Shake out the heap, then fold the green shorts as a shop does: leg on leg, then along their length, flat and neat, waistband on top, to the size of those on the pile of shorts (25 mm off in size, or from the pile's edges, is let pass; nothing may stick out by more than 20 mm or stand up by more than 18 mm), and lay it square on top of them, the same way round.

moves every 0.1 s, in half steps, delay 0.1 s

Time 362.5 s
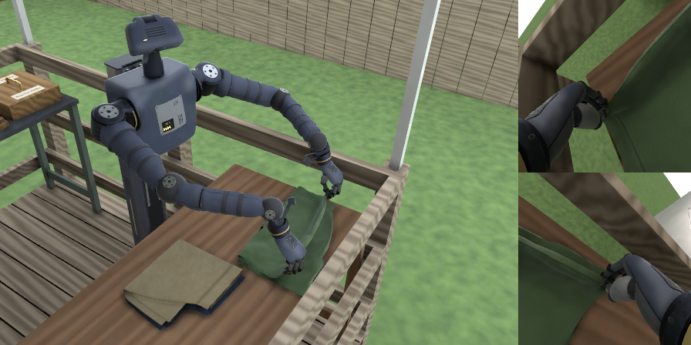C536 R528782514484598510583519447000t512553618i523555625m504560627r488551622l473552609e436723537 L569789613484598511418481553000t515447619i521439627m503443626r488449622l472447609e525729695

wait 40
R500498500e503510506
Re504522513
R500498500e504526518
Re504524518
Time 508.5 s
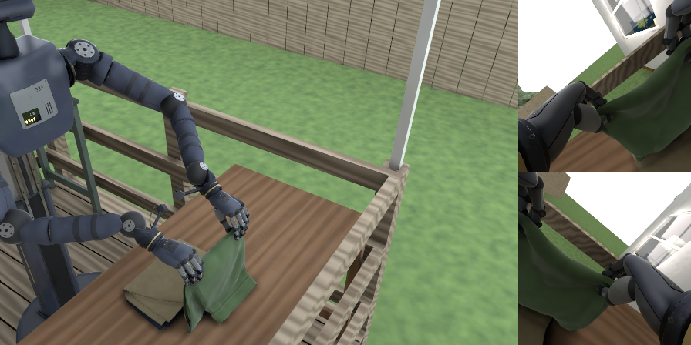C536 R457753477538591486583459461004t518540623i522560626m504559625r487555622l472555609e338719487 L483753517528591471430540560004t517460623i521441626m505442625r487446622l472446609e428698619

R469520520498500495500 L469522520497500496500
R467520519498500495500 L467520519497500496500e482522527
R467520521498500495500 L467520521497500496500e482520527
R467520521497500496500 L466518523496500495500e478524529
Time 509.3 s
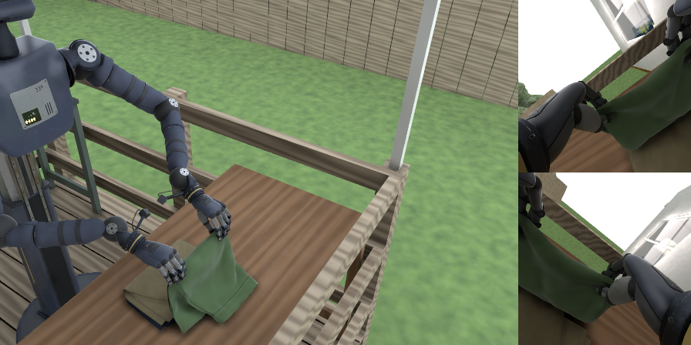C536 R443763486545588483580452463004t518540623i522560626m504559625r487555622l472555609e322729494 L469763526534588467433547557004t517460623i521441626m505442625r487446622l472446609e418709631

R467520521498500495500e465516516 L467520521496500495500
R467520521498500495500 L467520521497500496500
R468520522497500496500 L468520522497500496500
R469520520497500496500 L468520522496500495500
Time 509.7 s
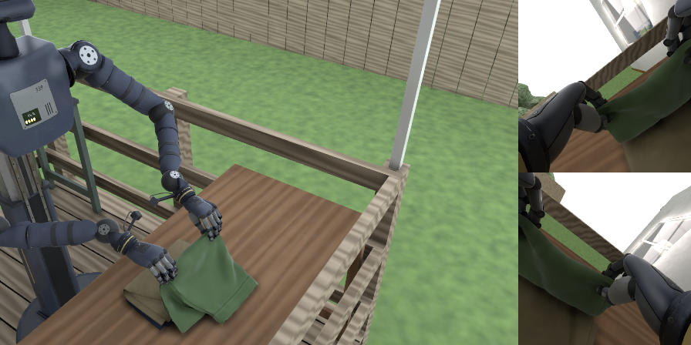C536 R436768490548586482578449464004t518540623i522560626m504559625r487555622l472555609e314733498 L462768530536586464435551556004t517460623i521441626m505442625r487446622l472446609e412714636

R469520520498500495500 L469520520496500495500
R469520520498500495500 L470520518497500496500
R471520521498500495500 L470518518497500496500e476512517
R472518519496500495500 L470518518497500496500e476512515
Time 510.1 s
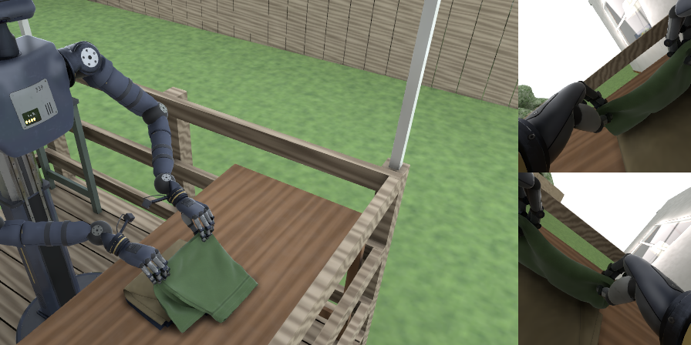C536 R430773494551584481576445464004t518540623i522560626m504559625r487555622l472555609e307735504 L455772534539584462436554555004t517460623i521441626m505442625r487446622l472446609e405718640

R471518517496500495500 L472520519497500496500e474514516
R473518517498500495500e475504509 L473518517496500495500e473514513
R474518516498500495500m500494498e479500496 L474516516496500495500
R475518514497500496500e481500501 L474516516497500496500
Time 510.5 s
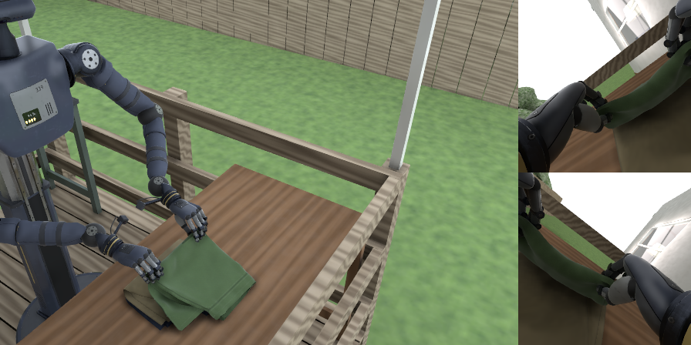C536 R424777498554581479574442466004t518540623i522560626m504559625r487555622l472555609e301736507 L450777538541582460438558553004t517460623i521441626m505442625r487446622l472446609e400720644

R476518515499500497500e482500500 L476518515497500496500
R478516516499500497500r500498500l500499500e486498493 L478516516497500496500
R477514513497500496500e487500495 L479514514497500496500
R479512514498500495500e485500503 L479514514
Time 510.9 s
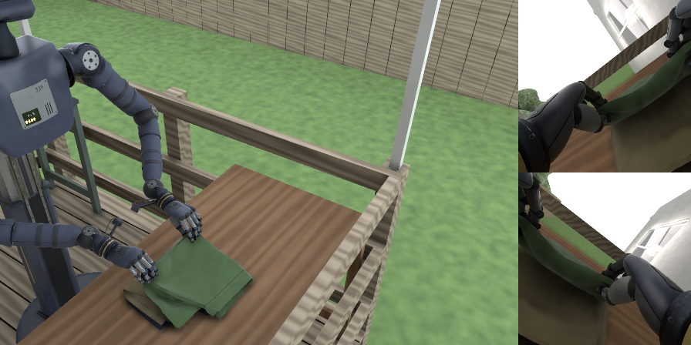C536 R419781501556580478572439467004t518540623i522560626m504559625r487555622l472555609e298736506 L445781541543580458440560552004t517460623i521441626m505442625r487446622l472446609e395722646

R480512512 L480512512496500498500
R483512511499500497500i499484494 L481512510
R483512511497500496500 L483510511499500497500
R484510510 L484510510499500497500
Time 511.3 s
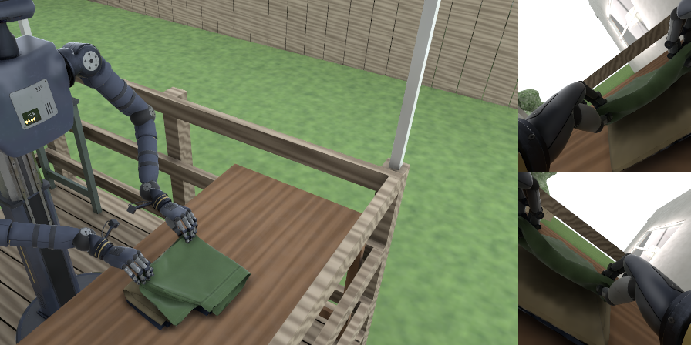C536 R416784504559578477570437467004t518540623i522560626m504559625r487554623l472554609e295736507 L441784544545578457441562551004t517460623i521441626m505442625r487446622l472446609e392723647

R486508509499500497500 L486510509497500496500
R487508507 L487508507
R490508506 L489506508
R493502505498500499500 L493502505
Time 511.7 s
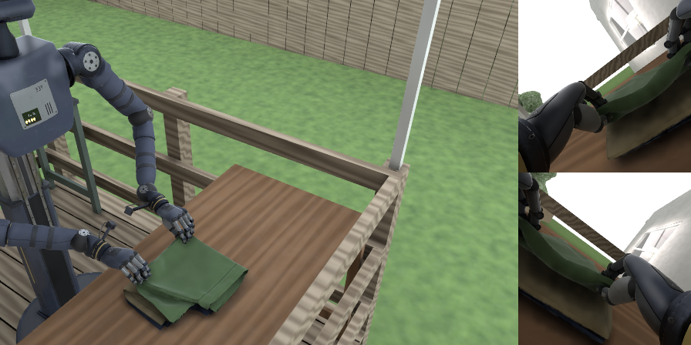C536 R413787505560577476570436467004t518540623i522560626m504559625r487555623l472554609e294736508 L439786545546577456442564551004t517460623i521441626m505442625r487446622l472446609e391724647

R496498503
hold
hold
hold
R497500501 L499500502498500499500
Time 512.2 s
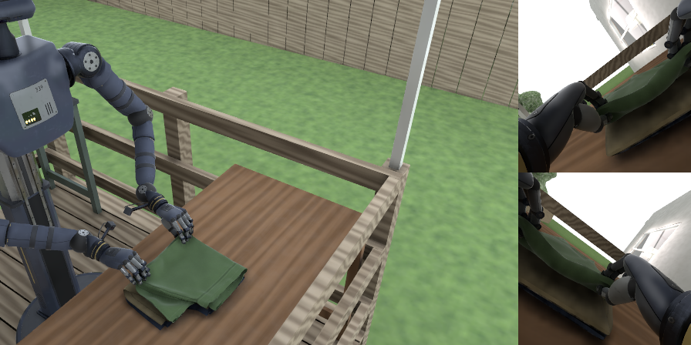C536 R413787505560576476569435468004t518540623i522560626m504559625r487555623l472554609e294736508 L438786545546577456442564551004t517460623i521441626m505442625r487446622l472446609e390724647

R495502502 L495504504
R494504503501500498500 L493506505498498499500
R491504504 L491506504
R490506506 L490508506499500497500
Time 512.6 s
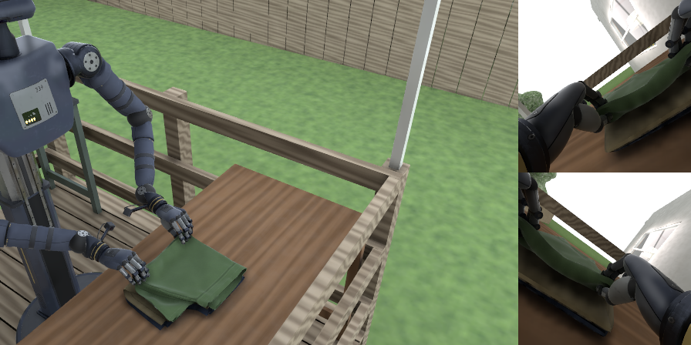C536 R412788506561576476569435468004t518540623i522560626m504559625r487555623l472554609e293736507 L437788546547576455442565549004t517460623i521441626m505442625r487446622l472446609e389724647

R487508507499500497500 L490508506
R489508508m500494497 L489508508498500499500
R489506508 L489508508496500498500
R490506506 L490508506
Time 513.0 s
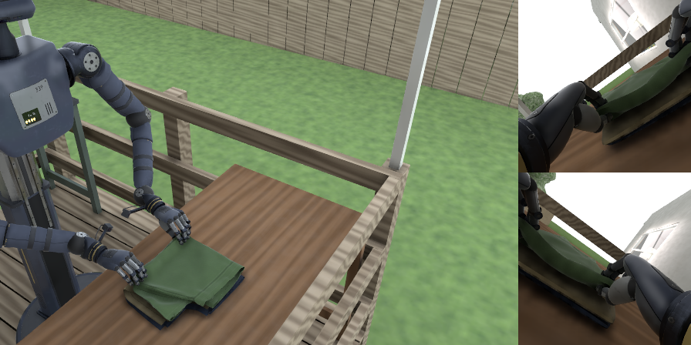C536 R409790508561575476568434468004t518540623i522560626m504559625r487555623l472554609e292736507 L435790548548575454443567549004t517460623i521441626m505442625r487446622l472446609e388725647

R490506506498500499500 L490506506
R490504506 L490504506
R493504505 L491502504
L495500502498500499500
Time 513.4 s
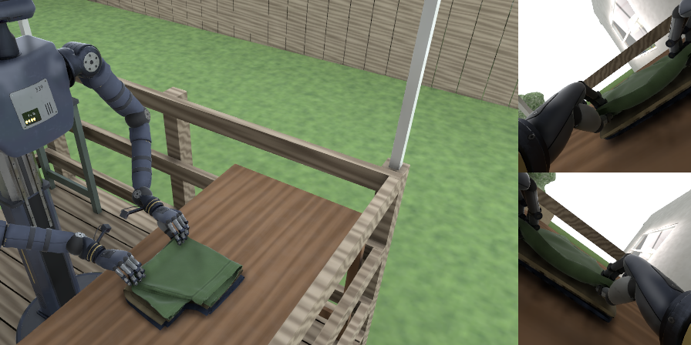C536 R408792509562575475568433469004t518540623i522560626m504559625r487555623l472554609e292736507 L433791549548574454443567548004t517460623i521441626m505442625r487446622l472446609e388725647

hold
R498498499501500498500
hold
hold
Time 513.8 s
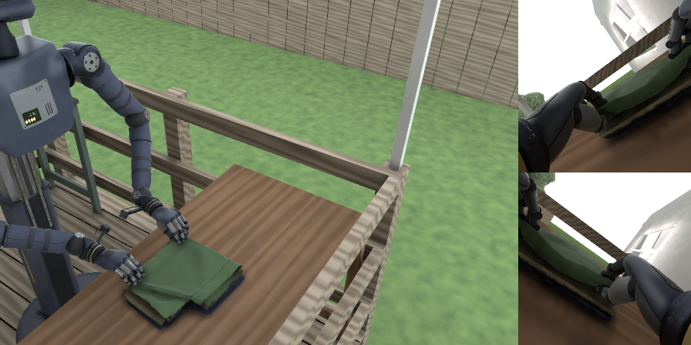C536 R408792509563574476567433469004t518540623i522560626m504559625r487555623l472554609e292736507 L433792549549574453444568548004t517460623i521441626m505442625r487446622l472446609e388725647

R499496502 L499498502
R496498503 L496498503
R495498504
L496498503
Rt499513495i498489496m500496498r501500499l500502500 Lt500487495i500511496m500503498r500500499l500498500
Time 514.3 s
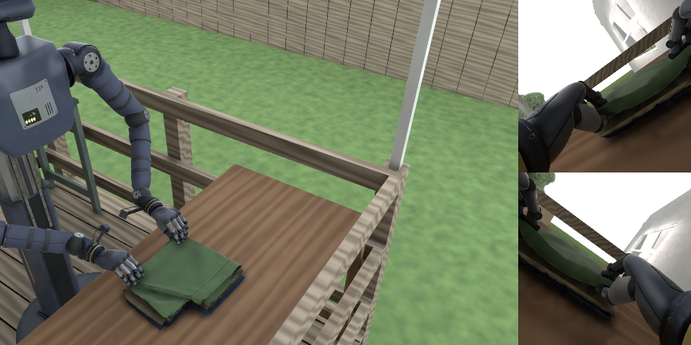C536 R407792509563574476567433469004t518540623i522560626m504559625r487555623l472554609e292736507 L433792549549574453444568548004t517460623i521441626m505442625r487446622l472446609e387725647

R497496501t497502499i498496498m500500499r501504499l500506500 Lt499499499i500504498m500500499r500496499l500494500
Rt497494501i499501499m500502500r500507499l500507500 L500496500t498507501i500499499m499497500r501493499l500493500
Rt497493501m500502500r500506499l500507500 Lt498508501i500498499l500493500
Rt498494501i500501500m500502500r500504500l500505500 L500496500t498506501i500498500m500497501r501496500
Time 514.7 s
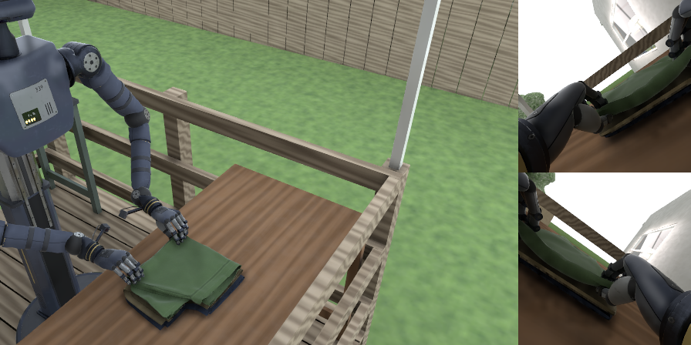C536 R407791509562574476567433469010t516536624i521561625m504561625r487560622l472560609e291736507 L433792549548574453444567548010t516465624i521440625m504440625r487440621l472440609e387725648

Rt498493500i500504500m500504500r500504500l500505500 Lt498507501i500495500m500496501r500496500l501495500
R501496498t499494500l500504500 Lt499507500i500497500m500497500
Rt500498500 L500496500
Ri500501500 Lt499506500
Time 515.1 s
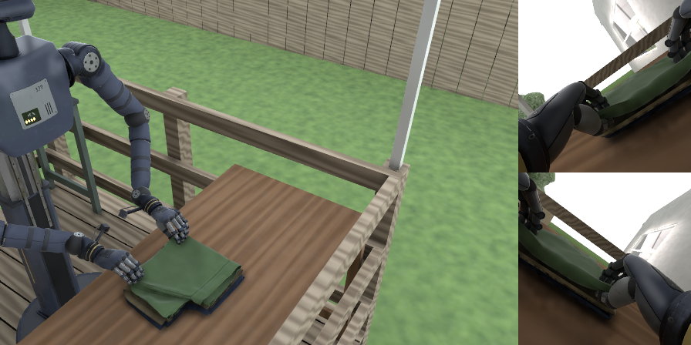C536 R407791509562574476567433468021t514528624i521564625m504564625r487564621l472566609e291736507 L433791549549574453444568548019t515470624i521436625m504436625r488436621l473434609e387725648

Rt500499500i500503500m500503500r500503500l500503500 Lt499508500i500497500m500497500r500497500l500496500
R500496500t500498500 L500498500t499508501
R500494500t500497500i500504500m500504500r500504500l500504500 L500496500t500510501i500495500m500495500r500495500l500494500
R499492502t500496500i500504500m500504500r500504500l500504500 L499494502t500510501i500496500m500496500r500496500
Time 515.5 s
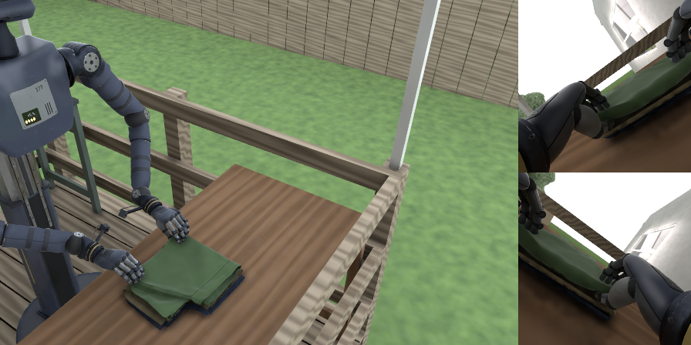C536 R407791509562574476567433468025t515527625i521567625m504567625r487567621l472569609e291736507 L433791549549574453444568548025t514473624i521433625m504433625r488433621l473431609e387725648

R499492502r500504500l500504500 L498494504t500512501i500495500m500495500r500495500l500496500
R497492501t500495500i500504500m500504500r500505500l500505500 L496496503t500512500i500496500m500496500r500496500l500496500
R496494503 L495496502t500512500i500496500m500495500r500495500l500496500
R494494503t501495500i500505500m500505500r500505500l501505500 L494496503t500512500i500496500m500496500r500496500l500496500
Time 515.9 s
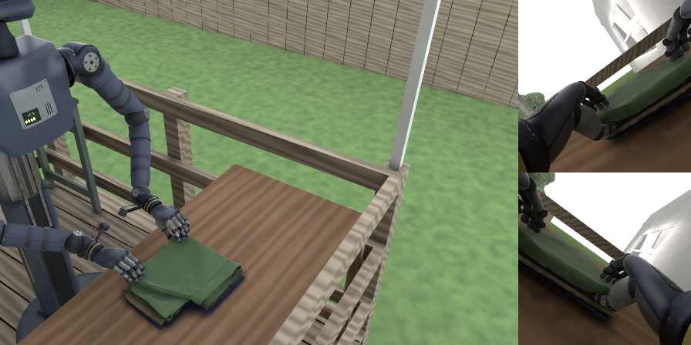C536 R406790509562574476567433468034t514522625i521572625m504572625r487572622l472574609e290736507 L432790549549574453444568548039t515482624i521428625m504428625r488427621l473425609e387724649

R493494505i500503500m500503500r500503500l501503500 L493494505t500503500i500495500m500496500r500496500l500496500
R490496506t500496500i500504500m500504500r500504500l500504500 L489496508t500496500i500497500r500497500
R486496509l500502500 L486496509t500494500l500498500
R484496510 L484496510
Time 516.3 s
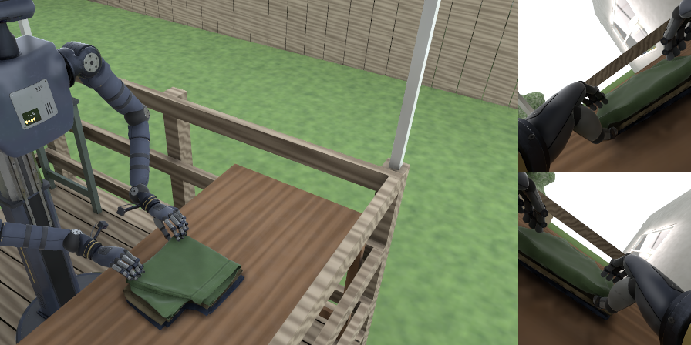C536 R405789511562574476567433468044t515517625i521576625m504576625r487577622l472579609e288736508 L430789551549574453444567548049t515487624i521423625m504423625r488423621l473421609e386724651

R483498511 L483496511
R479498514 L480496512
R476496515 L477496513
R476492515 L476494515
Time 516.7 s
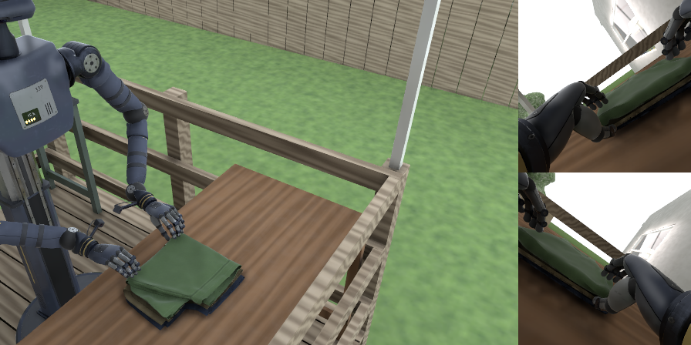C536 R400789513562574476567433468046t515516625i521577625m504577625r487578621l473580609e284735509 L426789553548574453444567548046t515484624i521423625m504423625r488422621l473420609e384723653

R478490516 L476492515
R478490516 L479488514
R479488514 L479486514
R483486511 L483486511
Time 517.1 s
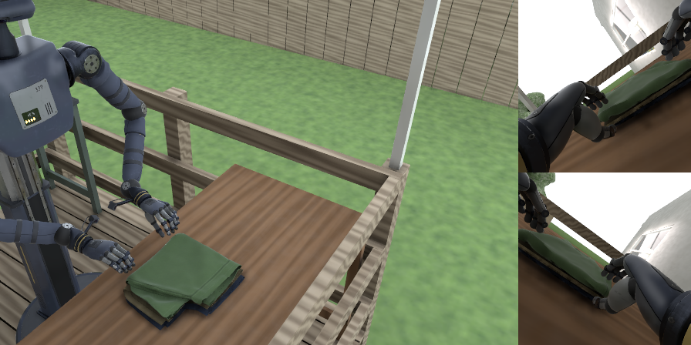C536 R396787516562574476567433469046t515516625i521577625m504577625r487578621l473580609e279735510 L421787557549574453444567548046t515484624i521423625m504423625r488422621l473420609e383722657

R486486509 L486486509
R490486506 L490486506
R491486504 L491488504
hold
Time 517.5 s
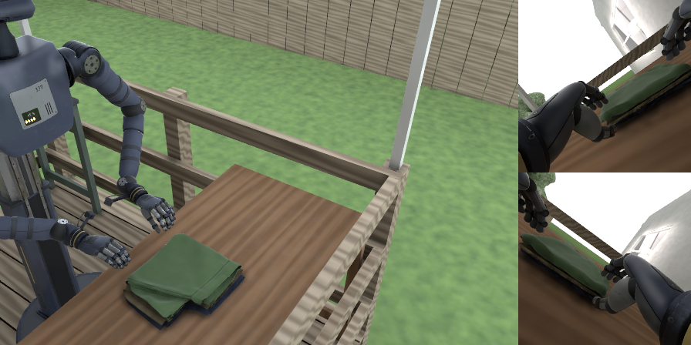C536 R393785518562574476567433468046t515516625i521577625m504577625r487578621l473580609e276734510 L418785558549574453444567548046t515484624i521423625m504423625r488422621l473420609e382720660

L499496502
R500498500
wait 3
R499498502
hold
hold
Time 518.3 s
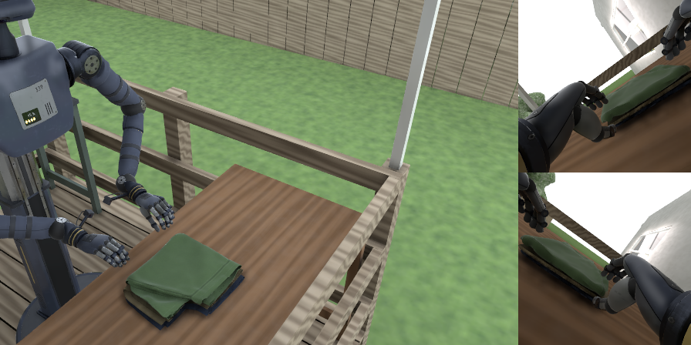C536 R392784519562574476567433468046t515516625i521577625m504577625r487578621l473580609e276734510 L418784559549574453444567548046t515484624i521423625m504423625r488422621l473420609e382720660

R502498501
hold
R500498500
Lt505497501i500496500m500499500
Lt528484499i501480499m500487502r500495501l500499500
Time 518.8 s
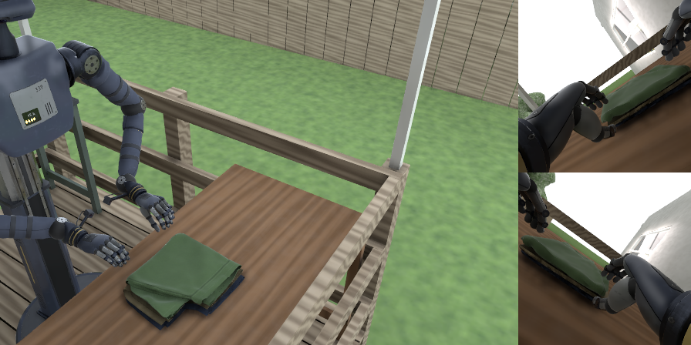C536 R392784519562574476567433468046t515516625i521577625m504577625r487578621l473580609e276734510 L418784559549574453444567548046t516484624i521422625m504423625r488422621l473420609e382720660

Lt549462487i503458491m500461500r499480501l497492499
Lt548443469i505443476m500440488r497457494l493479494
Lt522434456i505455474m501441477r495445480l490467484
Lt494446461i503478483m501463477r496456477l491469481
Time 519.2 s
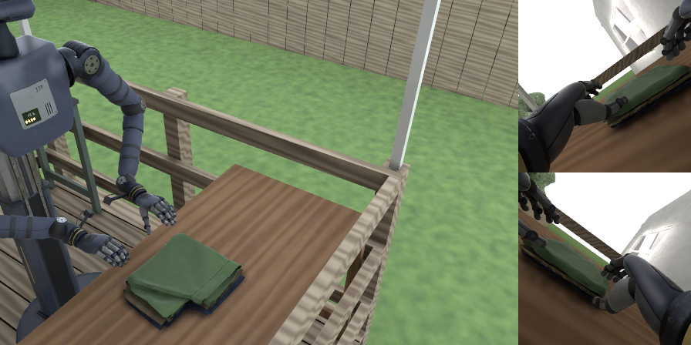C536 R392784519562574476567433468046t515516625i521577625m504577625r487578621l473580609e276734510 L418784559549574453444567548050t572429598i526365606m504364617r485380617l466400603e382720660

Lt485468476l495480485
Lt492488490i500497496m500494494r499491491l498491492
Lt494495497l499495495
Rt505502500i500504500m500501500 Lm500499499l499497496
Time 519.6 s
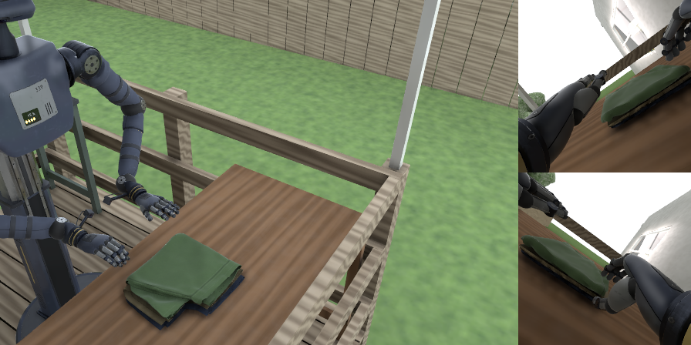C536 R392784519562574476567433468046t515516625i521577625m504577625r487578621l473580609e276734510 L418784559549574453444567548031t560398574i527358598m504346602r482356598l461379587e382720660

Rt530517498i501520499m500512502r500505501l500501500 Lt496499501
Rt550539485i503541491m500534501r499519501l497509499 Lt498500501l499499498
Rt548559468i505556476m500556491r497543494l492525492 Ll499498498
Rt520566456i505545474m501555482r496555480l490531486
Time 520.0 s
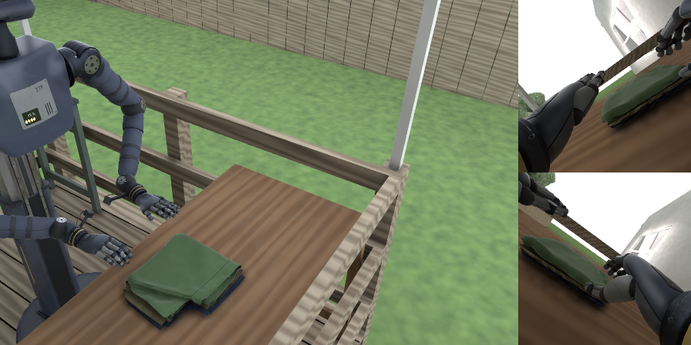C536 R392784519562574476567433468049t564550612i524617617m503611627r486599623l469590608e276734510 L418784559549574453444567548030t556396574i527357597m504347602r482355598l460378587e382720660

Rt489554462i502521485m501536481r497544477l492529481
Rt488529478i501508492m501516488r498523483l495518485 Ll500498498
Rt488513491i500504496m500509491r499509491 Ll500499499
Rt495504498m500507493l499505495 Ll500499499
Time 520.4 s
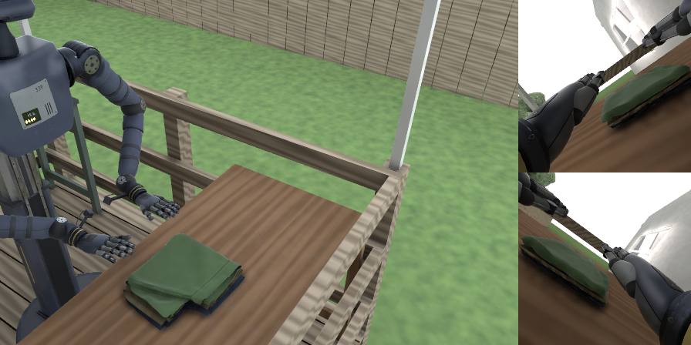C536 R392784519562574476567433468028t560602575i526642599m504648607r483643600l461619588e276734510 L418784559549574453444567548030t556396574i527357597m504347602r482355598l460376584e382720660

R504498497499500502500l499503497 L504498497502500501500
R513498493501500503500r500501499 L509498496504500502500
R519498490502498505500 L515496492504500502500
R523498487501498507500t501500500 L519498490504500505500
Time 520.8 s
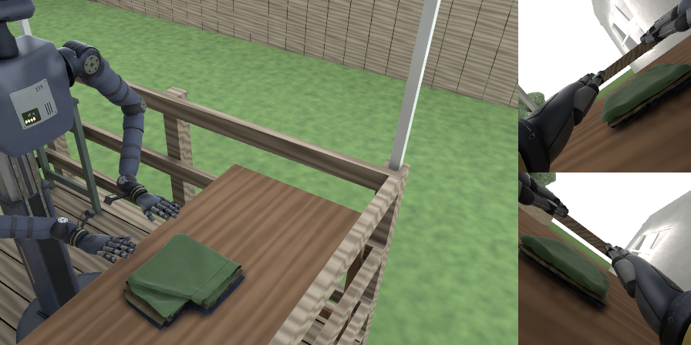C536 R394784518561576476569435469029t556604574i526644597m504653602r482645597l460622586e278734510 L420784558548575455443566549030t556396574i527357597m504347602r482355598l460376584e383720659

R528496485503498508500 L522498489504500505500
R531498484503498508500 L524500488504498505500
R533500481503498508500 L527500487506498505500
R535500480502498510500t498500500 L526502484508500506500
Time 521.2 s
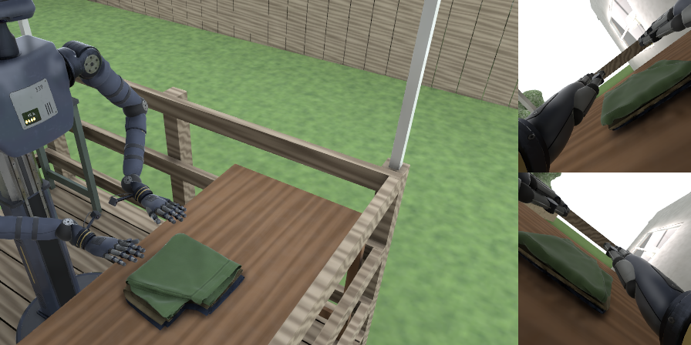C536 R401785514556580478573440469030t557603574i526644597m504653602r482645597l460622586e282735511 L425785555545579458440562551030t556396574i527357597m504347602r482355598l460376584e384721657

R536500478503496511500t498501500 L529502483508500506500
R539502477503496511500t499500500 L531504484508500506500
R541504478503498511500 L532504483508500506500
R542504477502496513500 L532506483508498506500
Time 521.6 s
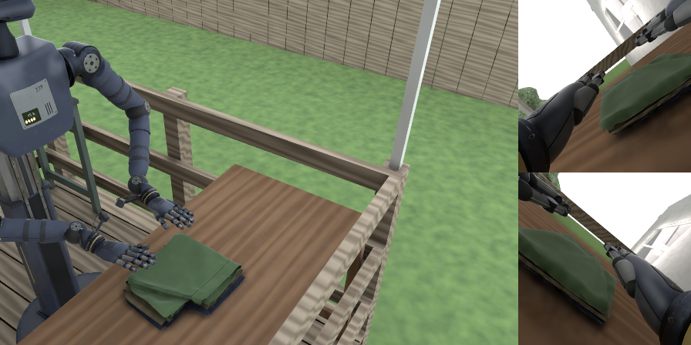C536 R409786510550585481579447469029t556604574i526644597m504653602r482645597l460622586e290736509 L431786552541583463437555555030t556396574i527357597m504347602r482355598l460376584e388722654

R542504475504496513500t500500501 L532508483508498506500e525502477
R542506475504496513500 L532508483510500507500
R544506476502496513500t499500500 L532510483509500509500
R546506477502496513500 L533510481507500508500
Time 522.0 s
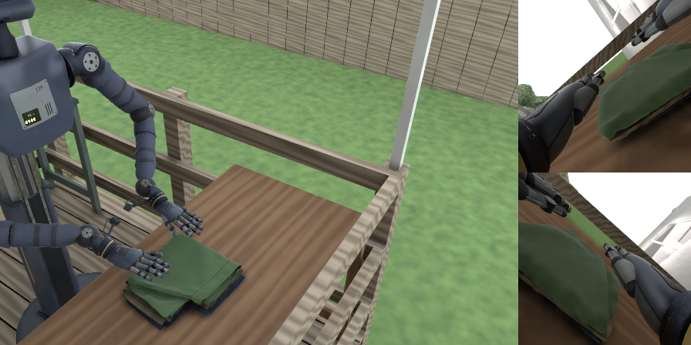C536 R419788504542590485585456471030t556604575i526644597m504653602r482645597l460622586e301735502 L438789548536588469434548558030t556396574i527357597m504347602r482355598l460376584e393722649

R547508479505496512500 L532514483508500506500
R549510480503496511500 L532516483506500505500
R549514480503494511500 L529520483505500507500
R547518484504494509500t500501500 L526522484505500507500
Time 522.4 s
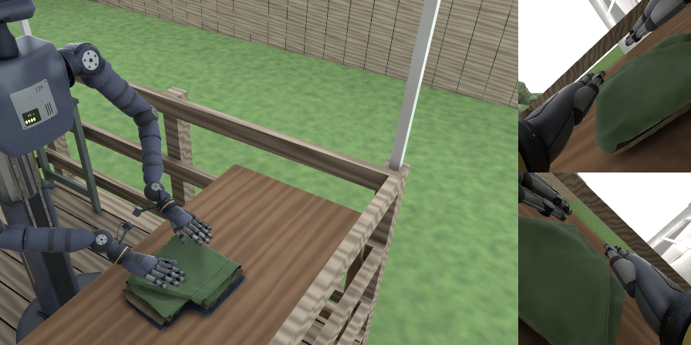C536 R429791500534593489589464473030t555603574i526644597m504653602r482645597l460622586e314732497 L445793544531591473431541560030t556396574i527357597m504347602r482355598l460376584e398722642

R540518487503496508500 L523520487504498505500
R530518491503496508500 L514520491504500505500
R522518493502496505500 L509522496
R512522495501498503500t501500500 L505522496
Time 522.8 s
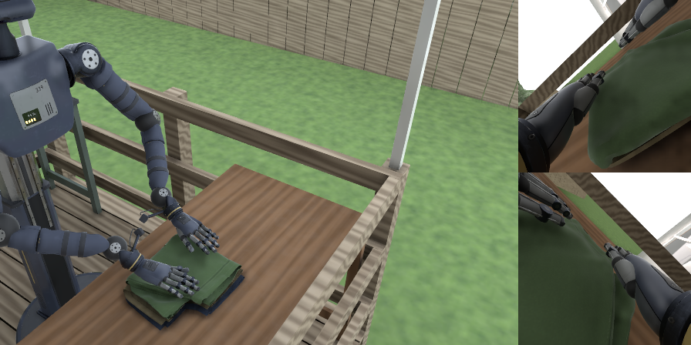C536 R436796498529595492592470475029t555604574i526644597m504653602r482645597l460622586e325729496 L449799542528593476430537561030t556396574i527357597m504347602r482355598l460376584e399723637

R505524498501500503500 L502520496
R503526499 L503520499e495506484
R503524499t497501500 L502518501
R503522499 L500516500
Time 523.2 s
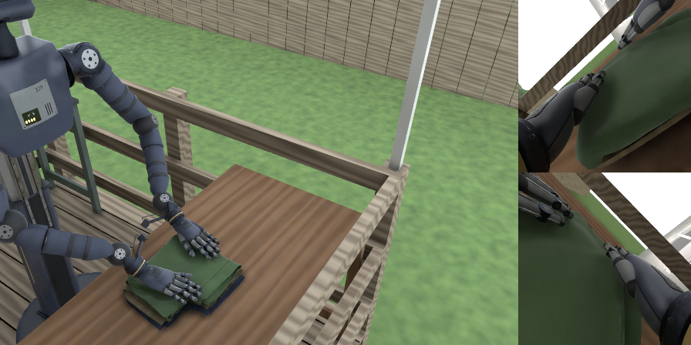C536 R437802497528596492592471475030t556604574i526644597m504653602r482645597l460622586e329729499 L449804542529593476430537561030t556396574i527357597m504347602r482355598l460376584e398725633

R500514500 L498512499
Rt501500500
R498500499
hold
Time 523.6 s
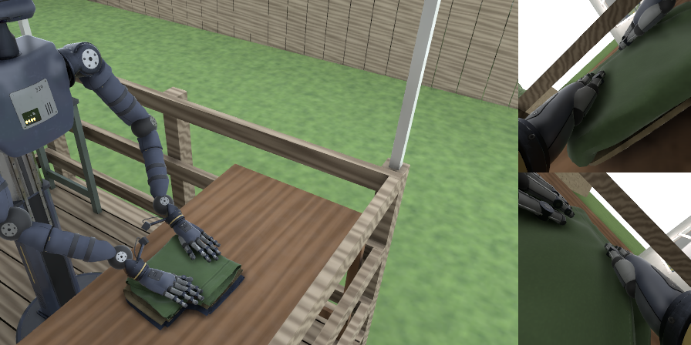C536 R437804497528596492592471475029t555604574i526644597m504653602r482645597l460622586e330729501 L449805542529593476430537561030t556396574i527357597m504347602r482355598l460376584e397726632

Rt501499500
hold
Rt500499500
Rt500501500 L499500502
